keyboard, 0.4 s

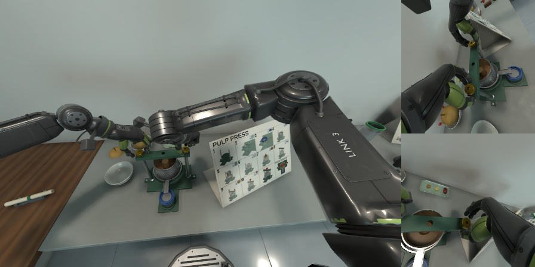R -60 400 345, 0 100 1, 37 -1 93, 36, tips 15 21 124, 24 72 125, 7 72 125, -10 40 66, -22 39 60. L -235 405 329, 0 100 0, -86 0 -51, 36, tips 15 -21 124, 24 -72 125, 6 -72 125, -10 -40 66, -21 -39 60. Base. Camera 624, 0 68 73, 100 0 0

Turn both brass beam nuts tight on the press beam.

R> f1 q36 L> q32 x1
